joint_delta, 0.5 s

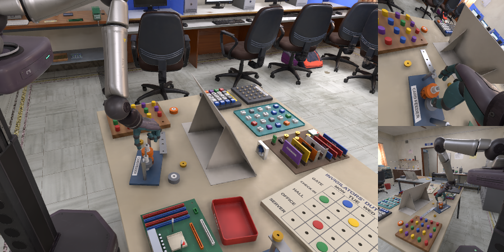R joints -26 82 -32 107 -47 -63 26, 459 61 117, 0 0 -100, 67 75 0, 57, tips 15 11 124, 23 82 125, 6 83 126, -10 41 66, -22 39 60. Torso joints 959. Camera 604 -729 749, 1 82 -57, 100 1 4

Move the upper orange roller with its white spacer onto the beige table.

R510558518452534504487484t500507500i500491500m500490500r500500500l500500500 T497
